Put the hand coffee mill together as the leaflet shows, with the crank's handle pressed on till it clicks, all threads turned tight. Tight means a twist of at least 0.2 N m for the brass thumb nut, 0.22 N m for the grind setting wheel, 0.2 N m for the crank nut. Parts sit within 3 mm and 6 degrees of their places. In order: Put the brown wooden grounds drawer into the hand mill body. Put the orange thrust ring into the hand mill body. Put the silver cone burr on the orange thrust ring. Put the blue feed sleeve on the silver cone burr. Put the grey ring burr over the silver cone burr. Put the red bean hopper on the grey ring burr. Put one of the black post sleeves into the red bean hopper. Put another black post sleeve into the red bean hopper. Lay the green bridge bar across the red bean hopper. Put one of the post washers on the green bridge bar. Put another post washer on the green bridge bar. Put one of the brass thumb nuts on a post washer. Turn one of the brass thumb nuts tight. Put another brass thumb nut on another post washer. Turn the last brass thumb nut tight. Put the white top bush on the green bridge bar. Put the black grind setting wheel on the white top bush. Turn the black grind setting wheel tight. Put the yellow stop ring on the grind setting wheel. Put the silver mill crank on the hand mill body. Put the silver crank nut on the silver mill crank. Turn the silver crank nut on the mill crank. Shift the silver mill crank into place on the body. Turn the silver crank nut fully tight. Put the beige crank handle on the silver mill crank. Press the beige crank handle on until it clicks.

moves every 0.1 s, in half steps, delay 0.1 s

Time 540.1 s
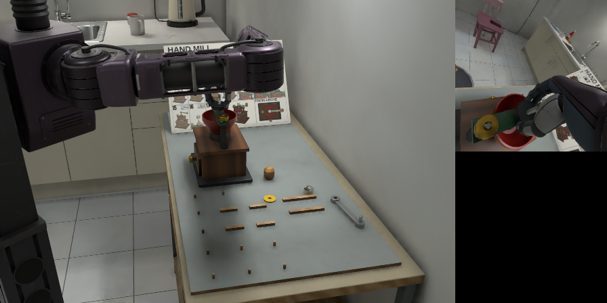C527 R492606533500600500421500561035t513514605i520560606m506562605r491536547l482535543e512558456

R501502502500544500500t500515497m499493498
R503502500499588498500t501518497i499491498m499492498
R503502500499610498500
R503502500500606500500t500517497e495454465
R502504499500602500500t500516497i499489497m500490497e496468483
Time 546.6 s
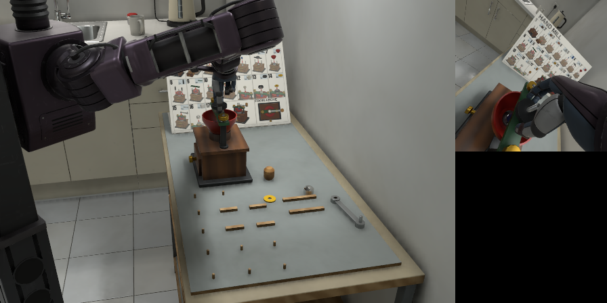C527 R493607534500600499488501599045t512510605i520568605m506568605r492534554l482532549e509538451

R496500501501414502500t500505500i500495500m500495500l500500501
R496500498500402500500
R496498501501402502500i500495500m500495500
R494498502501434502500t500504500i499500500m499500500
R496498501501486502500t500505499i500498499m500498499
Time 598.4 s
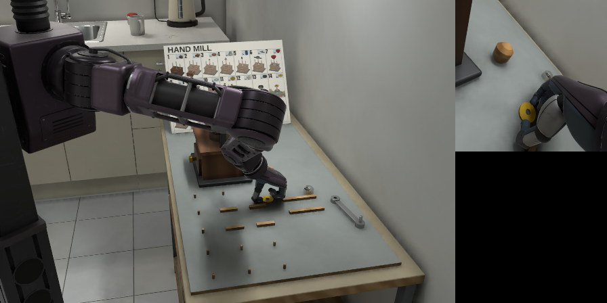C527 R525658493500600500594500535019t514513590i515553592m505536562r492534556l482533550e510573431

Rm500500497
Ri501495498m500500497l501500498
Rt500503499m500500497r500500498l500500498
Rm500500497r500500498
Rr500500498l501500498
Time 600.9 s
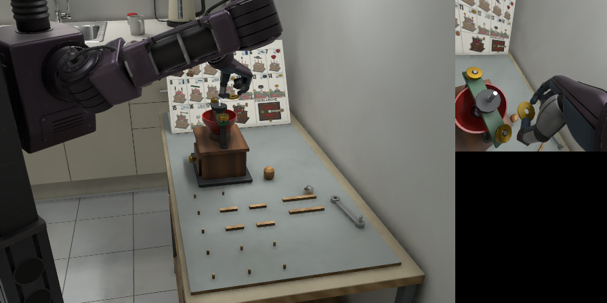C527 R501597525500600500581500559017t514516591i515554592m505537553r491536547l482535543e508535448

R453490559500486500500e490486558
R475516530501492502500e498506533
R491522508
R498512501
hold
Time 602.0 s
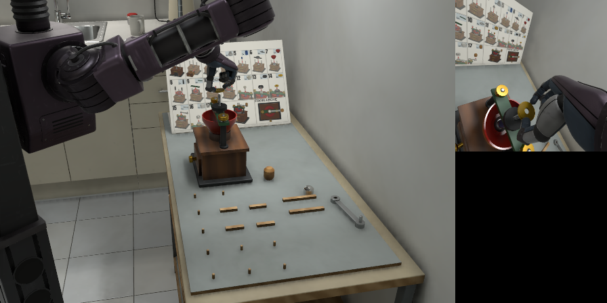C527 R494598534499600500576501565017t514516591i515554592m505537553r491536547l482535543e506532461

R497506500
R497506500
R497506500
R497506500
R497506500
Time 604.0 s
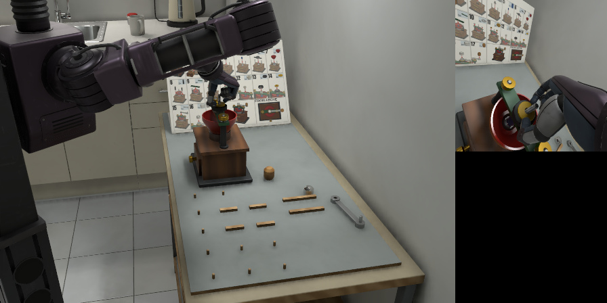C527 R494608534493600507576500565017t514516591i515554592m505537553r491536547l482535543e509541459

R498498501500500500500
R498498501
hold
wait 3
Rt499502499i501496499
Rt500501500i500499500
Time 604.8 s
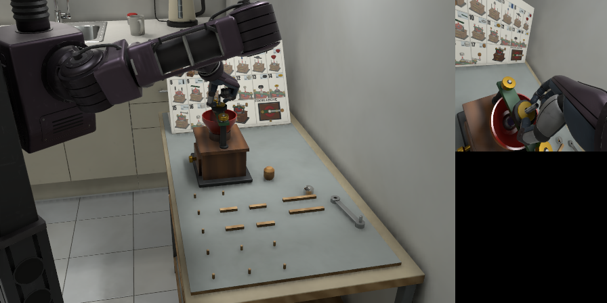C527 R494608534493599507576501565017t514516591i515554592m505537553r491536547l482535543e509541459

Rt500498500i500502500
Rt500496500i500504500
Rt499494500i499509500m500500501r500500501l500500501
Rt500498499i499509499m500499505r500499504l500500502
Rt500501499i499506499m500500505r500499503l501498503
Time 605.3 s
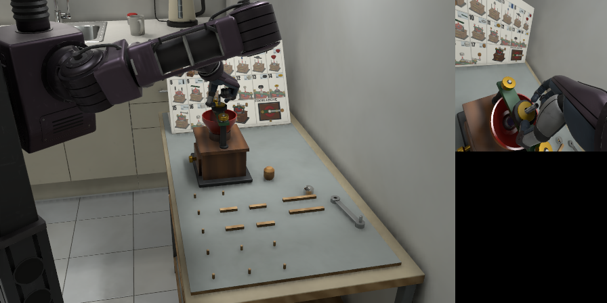C527 R494608534493599507576501565025t513511591i514561592m505537554r491536548l482535543e509541459

Rm500500505r500499505l501498504
Rt500502500m500500505r500499504l500499502
Rr500499504l500500502
hold
Rm500500501l500500501
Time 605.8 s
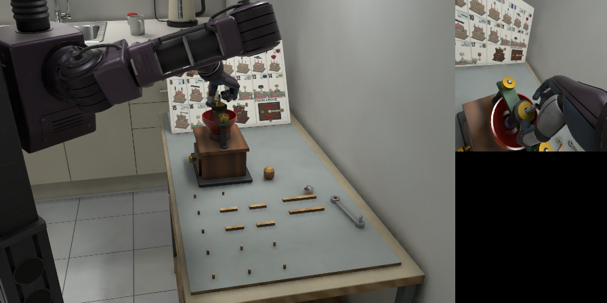C527 R494608534493599507576501565024t513514591i514565591m505537562r492534554l482533548e509541459

Rr500500501l500500501
Rl500500501
R496486501l500500501
R496468501l501500501
R497456500
R497458500
R498470501l500500501
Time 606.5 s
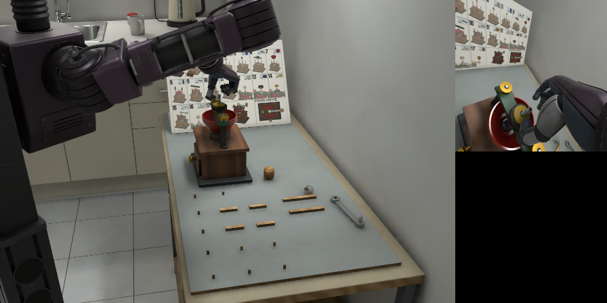C527 R494602534493599508576501565024t513514591i514565591m505536562r492534555l482533549e509539458

hold
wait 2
Ri500500501
Rt501498504i500504506m500500506
Rt501491511i501512512m499504522
Rt500482513i504520512m499524538
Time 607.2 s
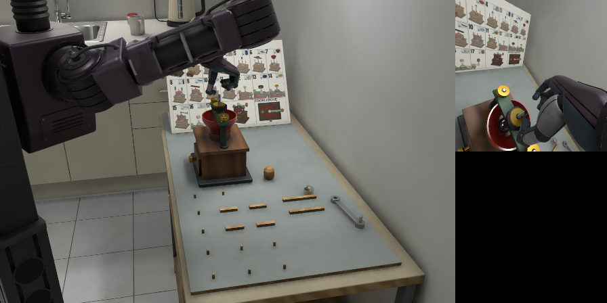C527 R494599534493599508576501565025t513514592i514566593m505536563r492534555l482533550e508537457

Rt500480508i504517506m498544534
Rt500485502i505511500m499544519
Rt499493499m502531505
Rt499497499m502515500
Ri501503499m502507500
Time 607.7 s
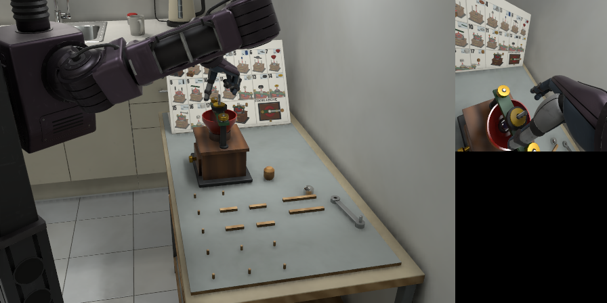C527 R494600534493599507576501565081t514491604i519586605m504583605r492534555l482533550e508537457

hold
hold
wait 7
R500500497t500501500i500499500m500499500
R517502486499502498500t500517501i500488500m500488500
R535506470499506498500i500488500
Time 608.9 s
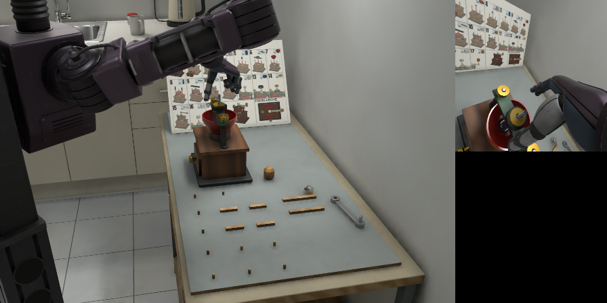C527 R494600534493599507576501565081t513491603i519586605m505589605r492534555l482533550e508537457

R562510452497510500500t500515501m500488500e505512441
R579514438497512500500t500513500i501490500m500488500e504516424
R587514432496514498500t500513500i500487500m500488500
R590514430498514497500t500507500i500488500m500488500
R591514432498514497500t500503500i500495500m500490500
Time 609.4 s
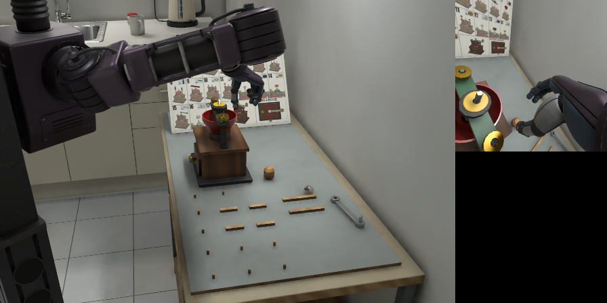C527 R511603521494600506581501558039t513515604i520566605m505568605r492534555l482533550e509540443

R590516433496512498500t500502500i500495500m500495500
R590514433496514498500t500503500m500497500
R590514430496514498500i500498500
R590514430498514497500i500499500
R590516430496514498500t500504499i500498499m500497499
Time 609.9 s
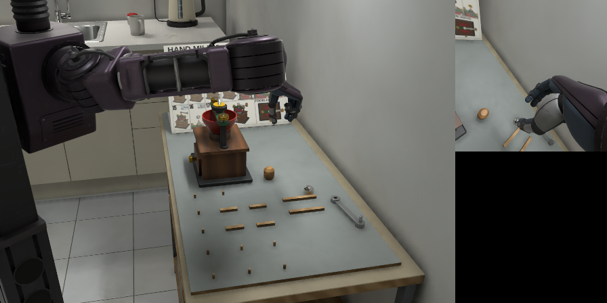C527 R534606505496600504587501549029t513519605i520560605m505560605r492534555l482533550e508548426

R590516433496514498500t499500500i500499500m500499500e493534469
R591516432495514496500e492530471
R590518433497514495500i500501500e496522483
R588524434498512497500t500499500i500501500e496514488
R580544440498512497500e502512503
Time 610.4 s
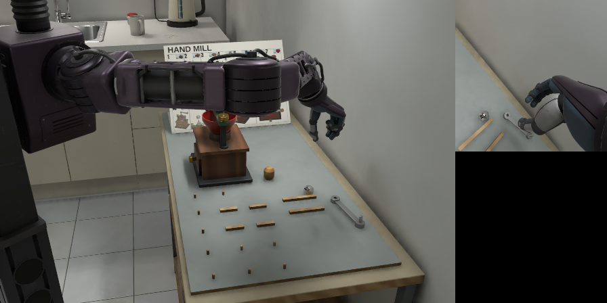C527 R557611488498600502592501538027t512519605i520559605m505559605r492534555l482533550e506554419

R568564448498510497500e507520510
R551584462498508497500e509524520
R533600474499506498500
R516608489
R505604497
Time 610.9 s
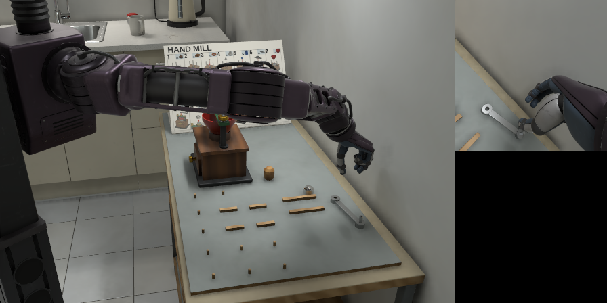C527 R571629478499600500595501532028t512519604i520560605m505559605r492534555l482533550e508559422

R498580501
R496554501
R496528501
hold
hold
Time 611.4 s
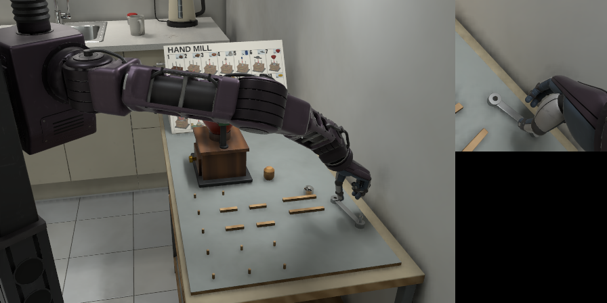C527 R571645478500600500595500532028t512519604i520560605m505559605r492534555l482533550e510566428

hold
hold
hold
R498498501
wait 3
R498512501
R501526502
R501536502
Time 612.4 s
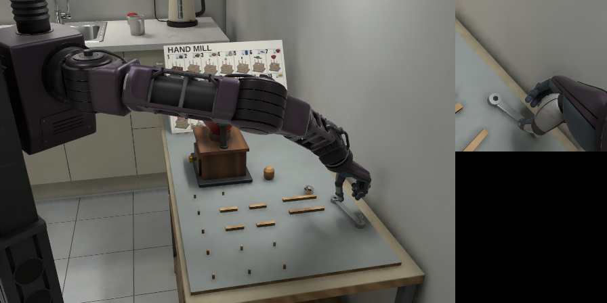C527 R571646478500600500595500532028t512519604i520560605m505559605r492534555l482533550e510566428

R501538502
R497536500
R496530501
R497518500
hold
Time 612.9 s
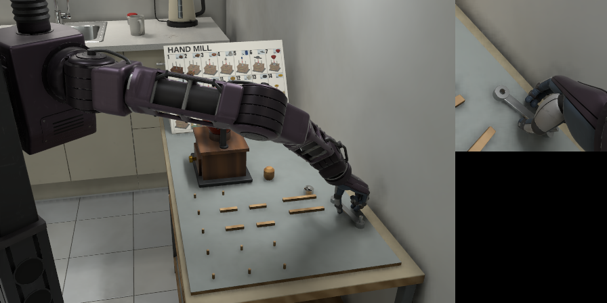C527 R572655478499600500595500532028t512519604i520560605m505559605r492534555l482533550e510571432

hold
Rt500505500i500496500m500495500
hold
Rt500505500i500495500m500495500
Rt500505500i500496500m500495500
Ri500496500m500495500
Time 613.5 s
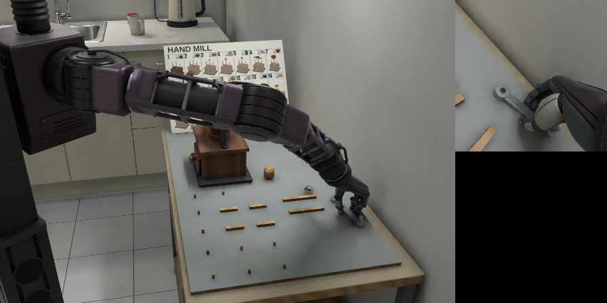C527 R572655478500600500595500532020t512522605i520555605m505554605r492534555l482533550e510572432

R498500501t500505500i500495500m500495500
Rt500506500i500495500m500495500
Rt500507500i500495500m500495500
Rt500506499i500495500m500499500
Ri500499500m500498499
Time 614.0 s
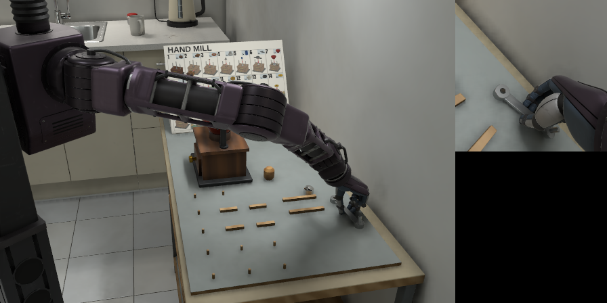C527 R572655478500600500595500532011t512525606i520549606m506548606r492534555l482533550e510571432

Rt501513496i499497498m499495497r500500499l500500499
Rt502520493i498493497m499491496r500500497l500500498
Rt503524491i498491496m499489495l501500498
Rl501500498
Rt502522492i499490496r500500498l501501498
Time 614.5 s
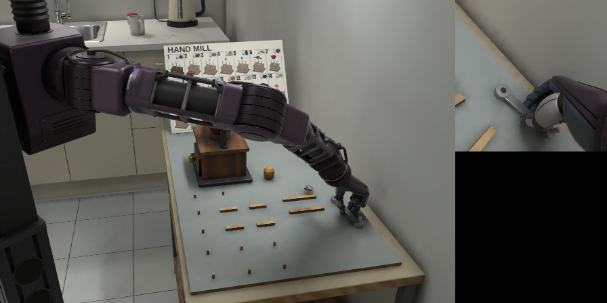C527 R572655478499600500595500532009t513527605i519548605m505548606r492534553l482533548e510571432

Rr500500498
Rr500500498l500500498
hold
R498486501r500500498l500500498
R498462501
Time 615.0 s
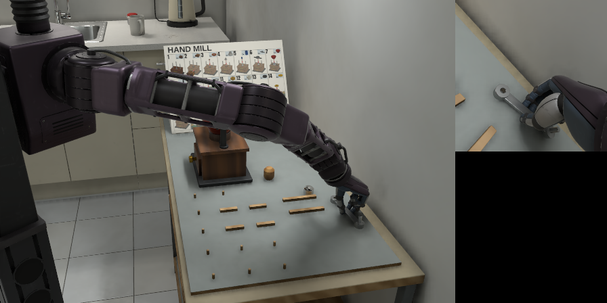C527 R572655478500600500595500532009t513526605i521548605m505548606r492534551l482533546e511571432

R490430507
R473404514r500501498l500501499
R451398527500502500500
R427412539500504500500
R413428551500504500500
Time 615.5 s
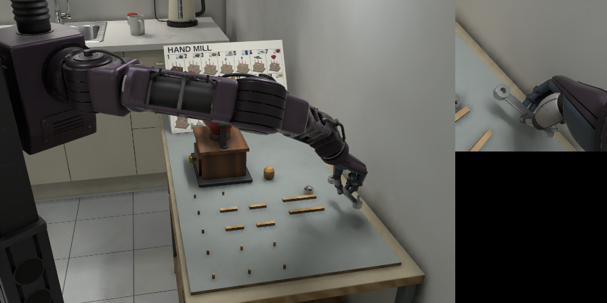C527 R568639480500600500595500531009t512527605i521548605m505548606r492534548l482534544e509564425

R408434554500504500500
R405436556498506501500e500478500
R404438555498506501500e505476514
R404438555e506472520
R404438555500504500500e509474530
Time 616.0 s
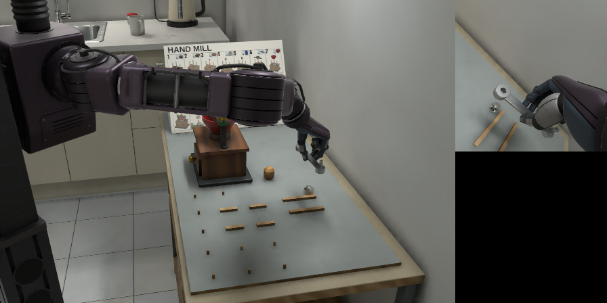C527 R546623492500600500596500527009t512527605i521548605m505548606r492535548l482535544e508559422

R404438555501506502500e510464539
R405438556500506503500e510444556
R405438556498504501500e505420570
R405436556498504501500e496406578
R404436555498506501500e485394586
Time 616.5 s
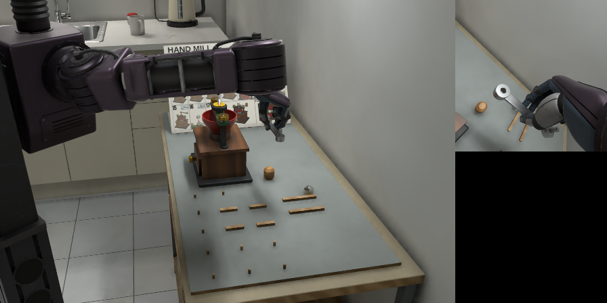C527 R524608505500600501597500524009t512527605i521548605m505548606r492535548l482535544e510548433

R403436553498506501500e471388591
R404438552500506500500e454384591
R407440552500506500500e437386588
R425462543e436408576
R453496528e454444556
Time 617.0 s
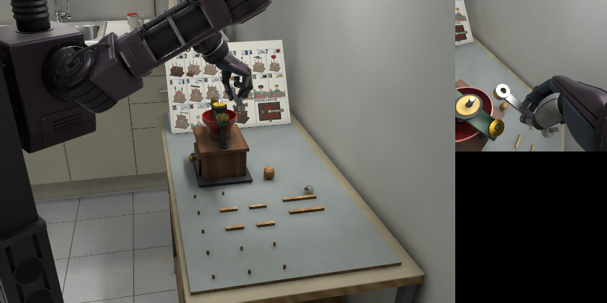C527 R501593517500600501598500519009t512527605i521548605m505548606r492535548l482535544e501522455

R481518511e477476533
R494516502
R497506500
hold
hold
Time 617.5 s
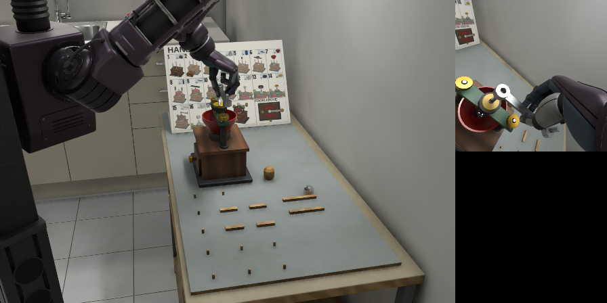C527 R496594520500600500598500519009t512527605i521548605m505548606r492535548l482535544e495514463

hold
hold
R498500501
hold
R498500501
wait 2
R498502501499502498500
R497506502496502498500
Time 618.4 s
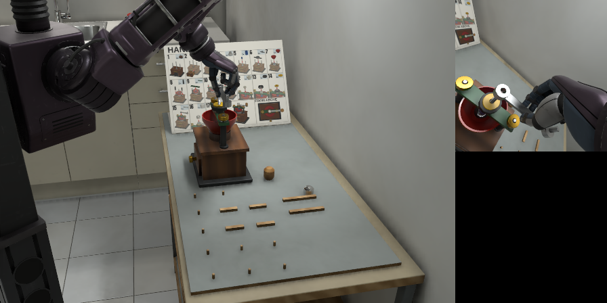C527 R496594520500600500598500519009t512527605i521548605m505548606r492535548l482535544e495514463

R495508503
R495510503496500498500
R497510502496500498500
R497508502
R497506502
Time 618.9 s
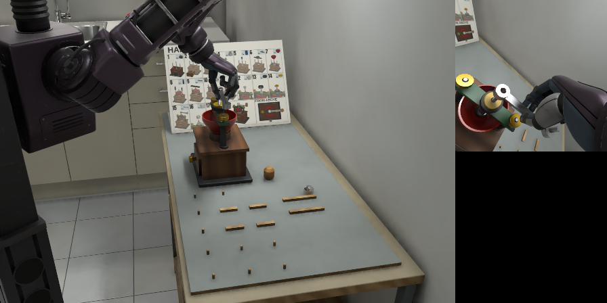C527 R495596521501600497598499518009t512527605i521548605m505548606r492535548l482535544e494515466

hold
R497502500
hold
R497502500
R498502501
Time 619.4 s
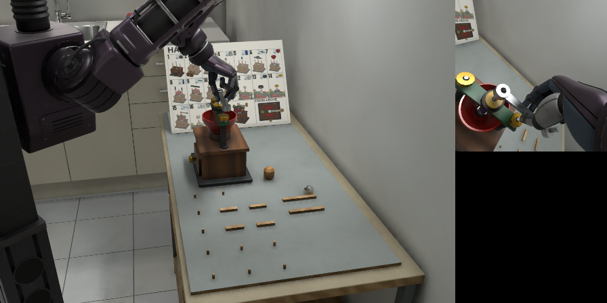C527 R495597521501600497598499518009t512527605i521548605m505548606r492535548l482535544e495516467

R498502501
R498502501
R497502500
R497502500t503522492i497490496m499489494r500501499l500501499
R497502500
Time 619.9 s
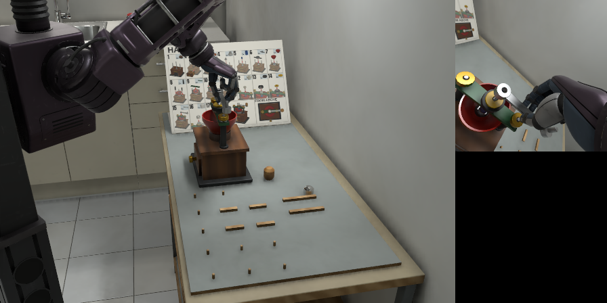C527 R495598521501600497598499518009t512527605i521548605m505548606r492535548l482535544e495516467

hold
R498502501
hold
hold
hold
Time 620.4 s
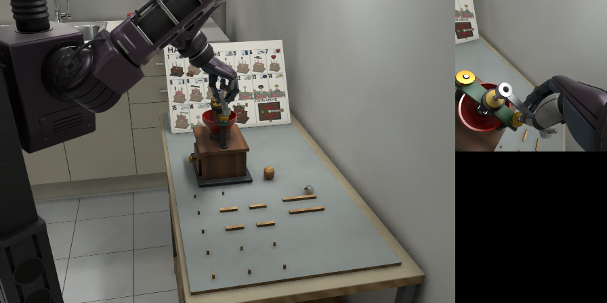C527 R495599521501600497598499518009t512527605i519548605m504548606r492535547l482536543e495516467

R496494501
R496488501
R498484501
R498484501
R498488501
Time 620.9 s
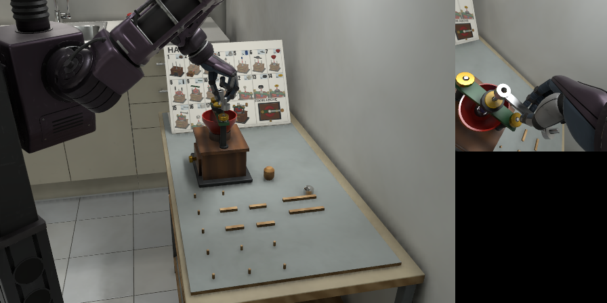C527 R495596521501600497598499518009t513526605i519548605m504547605r492535547l482536543e495515466

hold
hold
hold
R496500501499500498500t501522492r499501500e492492506
R493500500495498496500e485486513
R493500500e480484516
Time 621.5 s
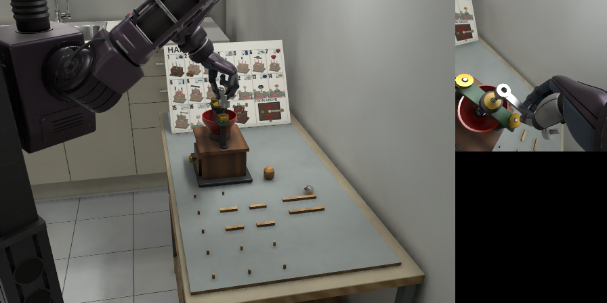C527 R495596521502600497598499518009t512526605i519548605m504547605r491536547l482536543e494515466

R496502501496500498500e485486513
R498504501e490492510
hold
R497502500
R497502500
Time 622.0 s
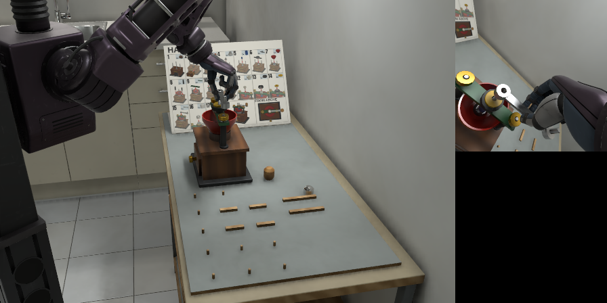C527 R495597521503600494598498518009t512526605i519548605m504547605r491536547l482536543e491512469

hold
R498502501
R498502501
hold
R496502501
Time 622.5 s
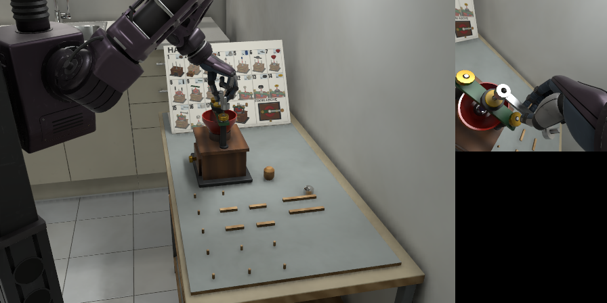C527 R495597521503600494598498518009t512526605i519548605m504547605r491536547l482536543e491512470

R496502501
R497502500
hold
R498500501
hold
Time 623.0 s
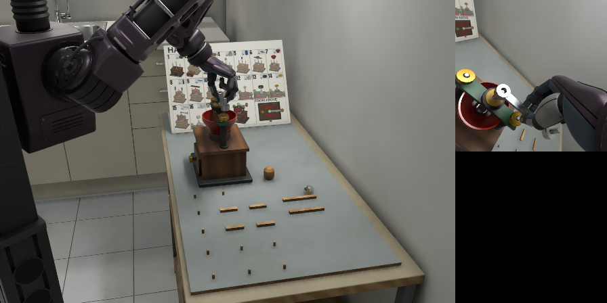C527 R495598521503600494598498518009t512526605i519548605m504547605r491536547l482536543e491513470

hold
R498502501
R498506501501498502500
R498510501502498503500
R497510500502500503500
R497510500
R497510502
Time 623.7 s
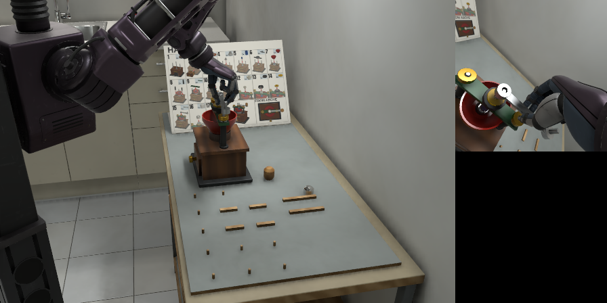C527 R495600521501600496598500518009t512526605i519548605m504548605r491536547l482536543e492514470

R497512502
R498510501t501522492
R498510501
R497510500
R497510500
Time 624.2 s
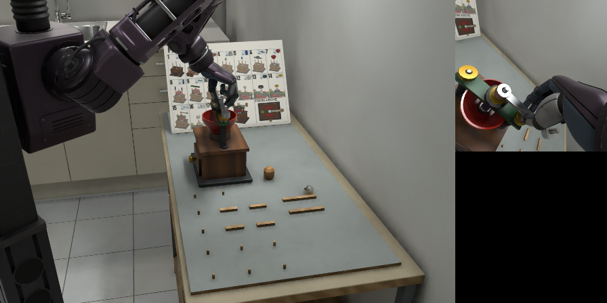C527 R495602521501600496598500518009t511527605i519548605m504548605r491536547l482536543e493516471

hold
hold
hold
Rt501517495i499492497m500492496
Rt500506499i500497499m500497499
Rt500499500i500501500m500501500
